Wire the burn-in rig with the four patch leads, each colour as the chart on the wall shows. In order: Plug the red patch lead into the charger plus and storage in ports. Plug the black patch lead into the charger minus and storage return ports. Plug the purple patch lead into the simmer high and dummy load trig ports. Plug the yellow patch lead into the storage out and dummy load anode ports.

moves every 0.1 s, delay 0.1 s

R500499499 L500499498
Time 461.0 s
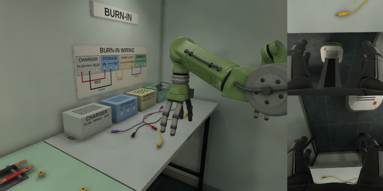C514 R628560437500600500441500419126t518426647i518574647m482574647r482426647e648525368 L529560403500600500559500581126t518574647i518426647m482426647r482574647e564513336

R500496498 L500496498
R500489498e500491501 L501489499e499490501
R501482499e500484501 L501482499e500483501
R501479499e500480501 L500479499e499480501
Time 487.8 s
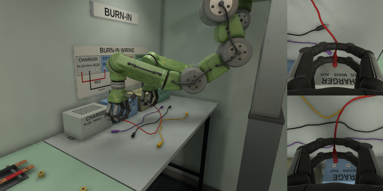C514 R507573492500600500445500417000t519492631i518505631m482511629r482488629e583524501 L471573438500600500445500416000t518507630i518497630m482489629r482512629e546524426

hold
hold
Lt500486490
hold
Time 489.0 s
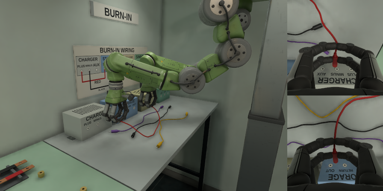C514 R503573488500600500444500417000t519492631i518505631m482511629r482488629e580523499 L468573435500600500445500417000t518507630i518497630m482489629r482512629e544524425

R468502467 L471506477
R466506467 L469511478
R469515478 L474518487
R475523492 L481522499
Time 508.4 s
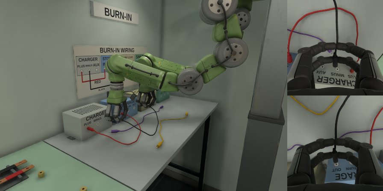C514 R501575491501600500434501424000t518493630i518505630m482511629r482487629e576524499 L468575441500600501459500409000t519507630i518495630m482489629r482512629e543525426

R480522495499494501500e481493497 L480522498500510501500
R486520503499498501500 L486520502500506501500
R493513505 L493513504
R499507504 L499506504
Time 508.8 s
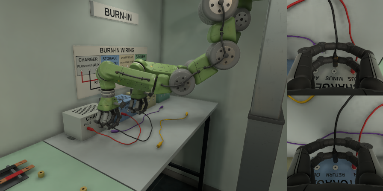C514 R491583486501600500444501417000t518493630i518505630m482511629r482487629e567521497 L459583439501600500444500417000t519507630i518495630m482489629r482512629e535526426

R502501502r500523485
R503499501500500501500
L501499499
hold
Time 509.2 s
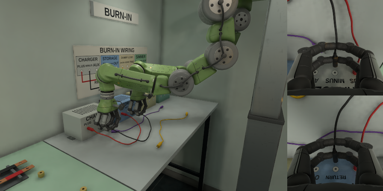C514 R491584487500600500444500417000t518493630i518505630m482511629r482488629e567521497 L459584440500600500444500417000t519507630i518495630m482489629r482512629e535526427

hold
hold
R497499503500503501500 L498499503500502501500
R493499505500506501500 L495499504500504501500
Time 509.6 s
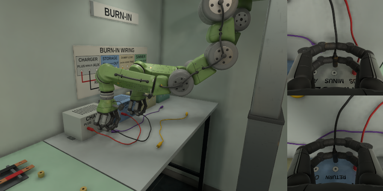C514 R490585487500600500444500417000t518493630i518505630m482511629r482488629e567521497 L458585439500600500444500417000t519507630i518495630m482489629r482512629e535526427

R493499505 L494499504
R494499504 L495499504
R496500504 L496499504
R496499504 L496499504
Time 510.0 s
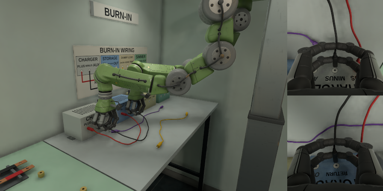C514 R487585489500600500440500420000t518493630i518505630m482511629r482488629e564520498 L456585441499600500441500419000t519507630i518495630m482489629r482512629e532526427

R496499504 L496499504
R496499504 L496498504
R497499503 L497499503
hold
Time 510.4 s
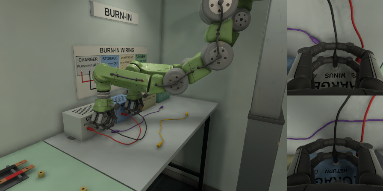C514 R485584491500600500440500420000t518493630i518505630m482511629r482488629e562518498 L454585443499600500441500419000t519507630i518495630m482489629r482512629e530525428

hold
hold
R497499503 L497499503
R494499506 L493499505
R491499507 L491498506
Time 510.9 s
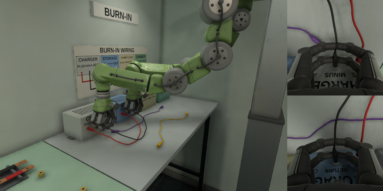C514 R484585491500600500440500420000t518493630i518505630m482511629r482488629e561518498 L453585443499600500441500419000t519507630i518495630m482489629r482512629e529525428

R491500507 L492499506
R491499507 L492499506
hold
R494499505 L494499504
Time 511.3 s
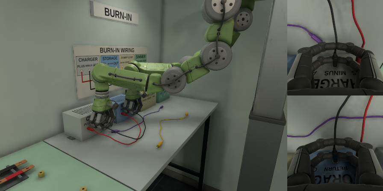C514 R483585492500600500440500420000t518493630i518505630m482511629r482487629e559516499 L452585444499600500442500419000t519507630i518495630m482489629r482512629e527525429

R497499503 L497499502
R500499502500500500500 L500499500
R502499501 L502499499
hold
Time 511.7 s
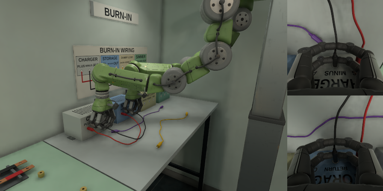C514 R484584492499600501439500420000t518493630i518505630m482511629r482488629e560517498 L452585444499600500441500419000t519507630i518495630m482489629r482512629e528525429

R501499501
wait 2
Rt500512491i500481486m500481488r500520488 Lt500488491i500519485m500519488r500481488
R500500502t500502496i500494494m500492495r500509494 Lt500498496i500506493m500508495r500492495
Rt500490501i500510500m500506501r500496500 Lt500510500i500490499m500495500r500505500
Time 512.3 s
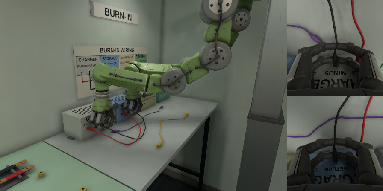C514 R484584491500600501440500420000t518493630i518505630m482511629r482488629e561517498 L452585444499600500441500419000t519507630i518495630m482489629r482512629e528525429

Rt500486502i500517501m500510501r500491501 Lt499514502i500483501m500490502r500509502
Rt500485503i500518502m500511502r500490502 Lt499514503i500482502m500489502r500510502
R502499500t500492500i500511501 L501499501t500507501i500489501
R503494499t500498499i500504500m500503500r500497500 L503493500i500496500m500497500r500503500
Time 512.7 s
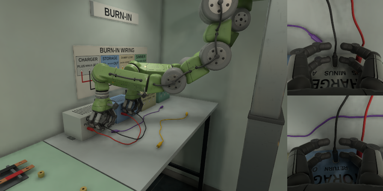C514 R483585492500600501439500420023t518480631i518518630m482519630r482481630e561517498 L452585444499600500441500419022t518520631i518482630m482481630r482519630e528525429

R505489498t500501499i500499500r500501500 L506486497t500499500
R510481496i500499500m500499500r500501500 L513479493500500499500t500499500i500501500m500501500
R516476494 L521474492
R527481492500502500500 L530480494500496499500
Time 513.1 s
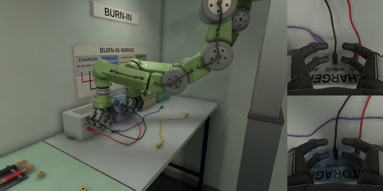C514 R485580491500600500439500420028t518478630i518522630m482522630r482478631e563518498 L454580442500600500441500419028t518522631i518478630m482478630r482522630e530524428

R536488493500504499500 L534490497500491500500
R534494503500509499500 L530496504500486500500
R526498514500514499500 L522498512500483499500
R519500520500516499500 L515499515499482499500
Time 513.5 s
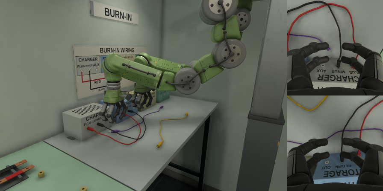C514 R498574489499600500434500425028t518478630i518522630m482521631r482478631e574523498 L467574441499600501452500412027t519522631i518478630m482478631r482522630e542525426

R516501522500516499500 L512500516500482499500
R515500522500516500500 L511499515500482499500
R516500522500515500500 L513498515500482500500
R516499522500515500500 L514498515500482500500
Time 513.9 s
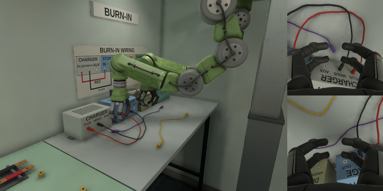C514 R505574498500600500418500443028t518478630i518522630m482521631r482478631e581526502 L472574448500600500478500403027t519522631i518478630m482478631r482522630e545527427

R516499522500516500500 L514498515500482500500
R516500522500516499500 L513498515501483500500
R515500522500516499500 L513499516501483500500
R515500521501516500500 L512499515500482500500
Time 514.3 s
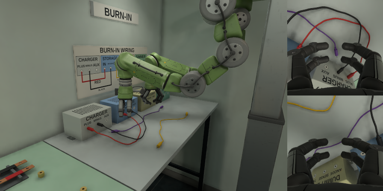C514 R511574508500600500407500464028t518478630i518522630m482521631r482478631e587528505 L478573454500600500505500400027t519522631i518478630m482478631r482522630e548528427

R515499521501515500500 L512499515500482500500
R516500521500515500500 L513498515500482500500
R515500522500516500500 L513498515500482500500
R515500522500516499500 L513498515501482500500
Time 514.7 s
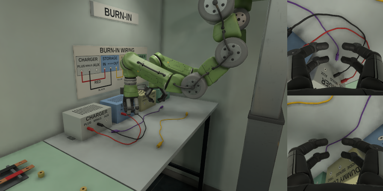C514 R518574517500600500401500487028t518478630i518522630m482521631r482478631e592530507 L483573461500600500532500405027t519522631i518478630m482478631r482522630e550530428

R516499522500516499500 L512498515501483500500
R515499522501516500500 L512499515500483499500
R515500521501515500500e505503502 L512499515500482500500e502499502
R515501521500515500500 L513499515501482500500
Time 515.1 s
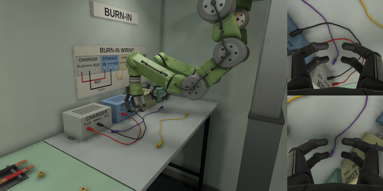C514 R524574527500600500401500512028t518478630i518522630m482521631r482478631e597531509 L488572468500600500556500417027t519522631i518478630m482478631r482522630e551531429

R514501522500515500500 L513499514501482500500
R510506521500514500500 L512498515500482500500
R505510519501512500500 L512498515500483500500
R500510514501507500500 L510499511500486500500
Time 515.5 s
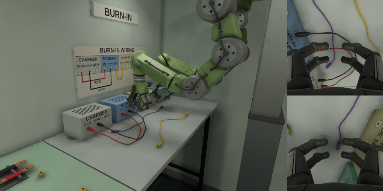C514 R530576536500600499406500534028t518478630i518522630m482521631r482478631e599533510 L493572474500600500576500436027t519522631i518478630m482478631r482522630e552532429

R497508507 L507499508501490499500
R497504502 L504499504501495500500
R500501499500500500500 L502499500500498500500
hold
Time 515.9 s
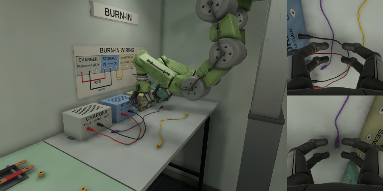C514 R529579541500600500408500540028t518478630i518522630m482521631r482478631e598534511 L496572479500600500586500448027t519522631i518478630m482478631r482522630e552533430

R501499499
R500500500 L501500500
R500504500500499500500
R499510500500497500500
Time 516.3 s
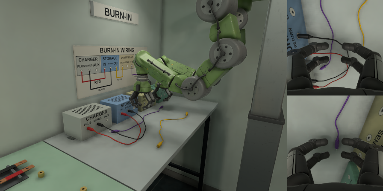C514 R529579541500600500408500540028t518478630i518522630m482521631r482478631e598534511 L496572478500600500586500449027t519522631i518478630m482478631r482522630e552532430

R498519500501495500500
R497526499501493500500
R498525499500495500500
R499521500500497501500
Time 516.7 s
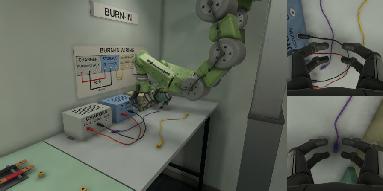C514 R528587541501600500406501533028t518478630i518522630m482521631r482478631e598536511 L496572478500600500586500449027t519522631i518478630m482478631r482522630e552533430

R500516500500499501500
R501511500
R502506499
hold
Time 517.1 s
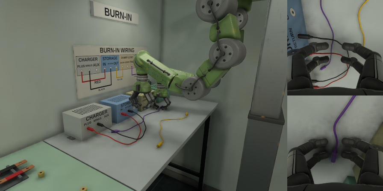C514 R527595541500600500405500531028t518478630i518522630m482521630r482478631e598537511 L496572478500600500586500449027t519522631i518478630m482478631r482522630e552532430

hold
hold
R501501499t500504500i500495500m500495500r500505500
R501500499
hold
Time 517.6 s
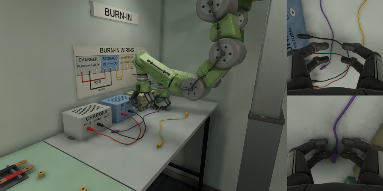C514 R527595541500600500405500531026t518479630i518521630m482520630r482479630e598537511 L496572478500600500586500449027t519522631i518478630m482478631r482522630e552533430

Rt500503500i500496500m500495500r500505500
Ri500496500
Rt500503500i500496500m500495500r500505500
R501500500t500503500i500496500m500495500r500505500
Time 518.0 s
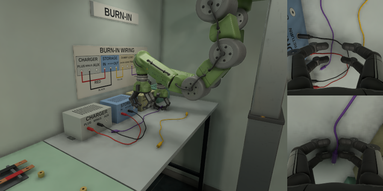C514 R527595541500600500405500531016t518483630i518515630m482515630r482485630e598537511 L496572478500600500586500449027t519522631i518478630m482478631r482522630e552532430

Rt500504500i500496500m500501500r500499500
Rt500504500i500496500m500501500r500499500
Rt500504500i500495500
Rt500504500i500495500
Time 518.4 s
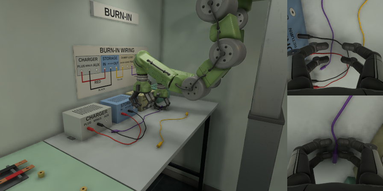C514 R527595541500600500405500531008t518488630i518511630m482514630r482486630e598537511 L496572478500600500586500449027t519522631i518478630m482478631r482522630e552532430

Rt500504500i500495500
Rt500504500i500495500
Ri500495500
Rt500504500i500494500
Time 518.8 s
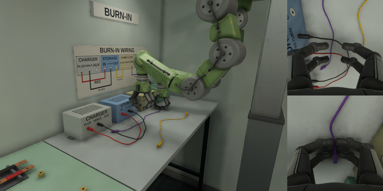C514 R527595541500600500405500531001t518491631i518508631m482514631r482485631e598537511 L496572478500600500586500449027t519522631i518478630m482478631r482522630e552532430

Rt500502498i500495497m500495498r500505498
Rt500509493i500486490m500486492r500514492
Rt500514488i500478482m500478486r500522486
Rt500515488i500476481m500478485r500522485
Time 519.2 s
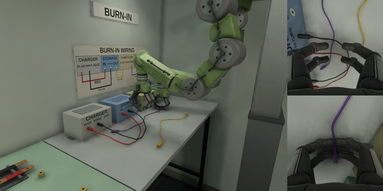C514 R527595541500600500405500531000t518492631i518507631m482512630r482487630e598537511 L496572478500600500586500449027t519522631i518478630m482478631r482522630e552533430

Rt500514490i500477483m500479486
R501496500 L502500500
R501489500 L502500502
R507484504500501500500 L504499505500501500500
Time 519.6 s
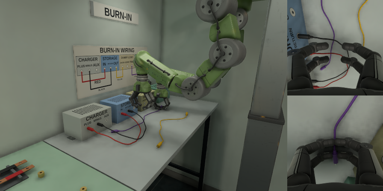C514 R527595541500600500405500531000t518493629i518505630m482511629r482488629e598537511 L496572478500600500586500449027t519522631i518478630m482478631r482522630e552533430

R518482510500502500500 L505499508
R529485517500503500500 L507500511500501500500
R536492522500504500500 L509501514500501500500
R539498523500505500500 L512501518501502500500
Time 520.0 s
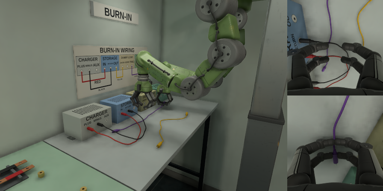C514 R534588545500600500406500533000t518493629i518505630m482511629r482488629e603537511 L498572482500600500585500448027t519522631i518478630m482478631r482522630e551533431

R539500524500505499500 L513501521501502500500
R539500524500504499500 L513501523500502500500
R539500524501504499500 L513502524500502500500
R539500523501505499500 L513501524501502500500
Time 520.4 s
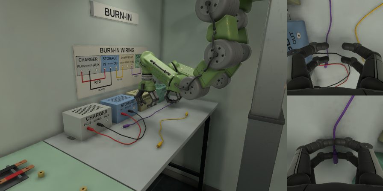C514 R551587555500600499408500540000t518493629i518505630m482511629r482488629e611537508 L503573491500600500584500445027t519522631i518478630m482478631r482522630e550533435

R539499523500505499500 L513501523501502500500
R539499523500505500500 L513501523500502500500
R539500523501505500500 L513501523500502500500
R538500524501504499500 L511501521501502500500
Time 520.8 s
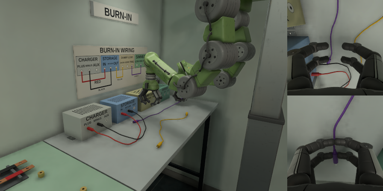C514 R568587566499600499411500546000t518493629i518505630m482511629r482488629e615537506 L509574502500600500582500443027t519522631i518478630m482478631r482522630e549533440

R538499524501504499500 L507501520
R538499523501505499500 L502502516501501500500
R537499522500505499500 L498502512
R531499518500503499500 L496502507
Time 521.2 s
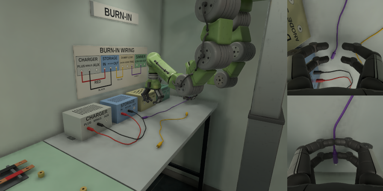C514 R585588576499600500415500552000t518493629i518505630m482511629r482488629e616537506 L512575511500600500581500441027t519522631i518478630m482478631r482522630e548533446

R522499513501502499500 L496501503
R512499507 L497500501
R505499501
R501499499
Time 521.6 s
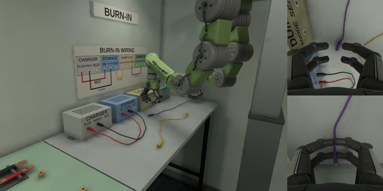C514 R595588583500600500417500555000t518493629i518505630m482511629r482488629e615537509 L510575514500600500581500441027t519522631i518478630m482478631r482522630e546532448

L500500498
hold
hold
R500499499500501500500
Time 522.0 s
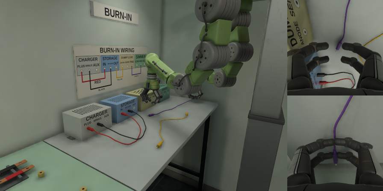C514 R595588583500600500417500555000t518493629i518505630m482511629r482488629e615537509 L510576513500600501581500441027t519522631i518478630m482478631r482522630e546533448

R499499498
L500499498
hold
hold
